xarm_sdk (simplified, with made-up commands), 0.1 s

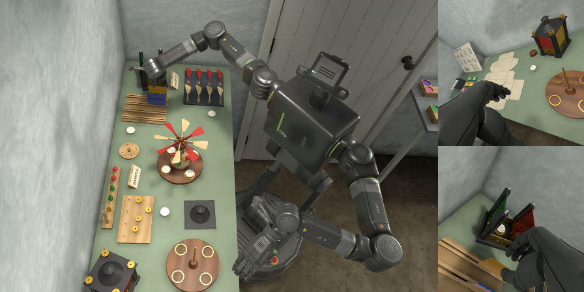R 171 -727 134, 0 0 -100, -70 -72 0, 20, tips 15 29 124, 21 65 125, 4 64 125, -13 65 122, -27 67 109. L 484 203 287, 0 0 -100, -100 0 0, 96, tips 15 12 123, 21 -106 124, 4 -106 125, -13 -107 122, -28 -104 102. Base. Camera 939 374 1521, -45 -37 -81, -74 67 10
right.set_servo_cartesian([171.1, -727.1, 134.2, -179.9, 0.2, -44.3])
right.set_gripper_position(179)
right.move_thumb(15.0, 29.1, 124.4)
right.move_index(20.6, 64.7, 125.2)
right.move_middle(3.9, 64.1, 125.0)
right.move_ring(-12.8, 64.9, 121.7)
right.move_little(-27.3, 66.8, 109.3)
left.set_servo_cartesian([483.9, 203.0, 286.6, 179.9, 0.0, -90.0])
left.set_gripper_position(850)
left.move_thumb(15.1, 12.0, 123.1)
left.move_index(21.1, -105.7, 124.2)
left.move_middle(4.0, -106.2, 125.3)
left.move_ring(-12.5, -106.9, 121.5)
left.move_little(-28.1, -104.4, 102.2)
base.move(0.0, 0.0, 0.0)

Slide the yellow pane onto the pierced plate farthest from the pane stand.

right.set_servo_cartesian([170.6, -727.2, 132.1, -180.0, 0.0, -44.5])
right.move_thumb(15.2, 29.1, 124.4)
right.move_index(20.6, 64.8, 125.1)
right.move_ring(-12.8, 64.9, 121.6)
right.move_little(-28.0, 67.1, 108.8)
left.set_servo_cartesian([484.2, 203.0, 286.5, 180.0, 0.1, -90.0])
base.move(0.1, 0.1, 0.0)
